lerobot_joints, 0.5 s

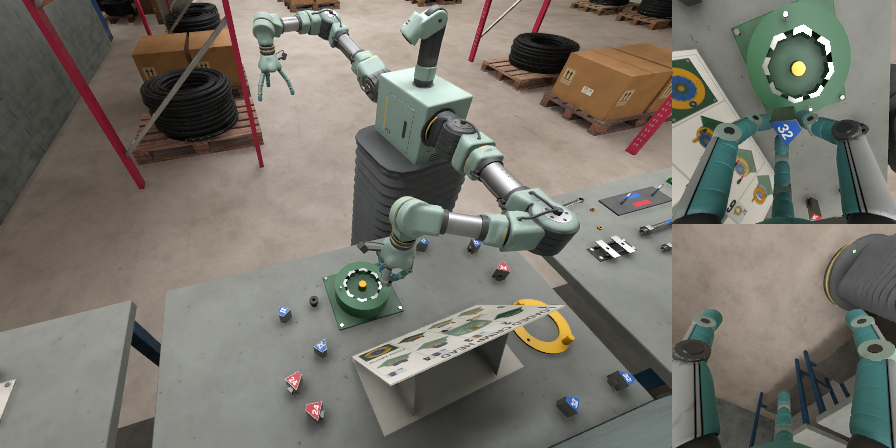R joints -15 112 21 95 -106 114 65, 385 -520 1154, 0 0 -100, 0 100 0, 142, tips 0 -82 147, 71 41 147, -71 41 147. L joints 95 84 -94 122 -121 102 -80, 367 414 999, 8 -6 -100, 6 -100 6, 26, tips 0 24 148, 15 -12 148, -15 -12 147. Torso joints 405. Base. Camera 694 776 1702, -29 -62 -73, -91 42 0
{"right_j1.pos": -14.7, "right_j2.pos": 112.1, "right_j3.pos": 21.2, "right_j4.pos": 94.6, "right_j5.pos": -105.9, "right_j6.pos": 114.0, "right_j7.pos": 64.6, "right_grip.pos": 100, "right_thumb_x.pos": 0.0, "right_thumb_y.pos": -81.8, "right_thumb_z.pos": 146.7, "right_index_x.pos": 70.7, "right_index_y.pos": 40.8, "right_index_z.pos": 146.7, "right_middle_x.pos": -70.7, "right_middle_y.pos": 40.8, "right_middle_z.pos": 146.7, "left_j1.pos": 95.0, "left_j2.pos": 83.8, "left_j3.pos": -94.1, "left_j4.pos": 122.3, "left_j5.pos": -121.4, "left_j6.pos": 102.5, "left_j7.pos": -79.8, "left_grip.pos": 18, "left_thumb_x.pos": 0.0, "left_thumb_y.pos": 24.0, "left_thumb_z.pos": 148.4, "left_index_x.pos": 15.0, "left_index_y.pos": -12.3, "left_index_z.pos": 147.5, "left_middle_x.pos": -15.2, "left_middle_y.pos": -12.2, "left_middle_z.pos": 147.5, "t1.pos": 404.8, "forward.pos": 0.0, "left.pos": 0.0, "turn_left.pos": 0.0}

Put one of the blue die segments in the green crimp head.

{"right_j1.pos": -14.5, "right_j2.pos": 111.8, "right_j3.pos": 21.1, "right_j4.pos": 94.8, "right_j5.pos": -106.2, "right_j6.pos": 114.3, "right_j7.pos": 64.6, "right_grip.pos": 100, "right_thumb_x.pos": 0.0, "right_thumb_y.pos": -81.8, "right_thumb_z.pos": 146.7, "right_index_x.pos": 70.7, "right_index_y.pos": 40.8, "right_index_z.pos": 146.8, "right_middle_x.pos": -70.7, "right_middle_y.pos": 40.8, "right_middle_z.pos": 146.8, "left_j1.pos": 94.7, "left_j2.pos": 76.3, "left_j3.pos": -96.4, "left_j4.pos": 114.5, "left_j5.pos": -119.6, "left_j6.pos": 97.0, "left_j7.pos": -89.4, "left_grip.pos": 8, "left_thumb_x.pos": 0.0, "left_thumb_y.pos": -2.1, "left_thumb_z.pos": 135.3, "left_index_x.pos": 13.3, "left_index_y.pos": 5.3, "left_index_z.pos": 143.0, "left_middle_x.pos": -13.9, "left_middle_y.pos": 5.1, "left_middle_z.pos": 143.0, "t1.pos": 404.8, "forward.pos": 0.1, "left.pos": -0.1, "turn_left.pos": 0.0}
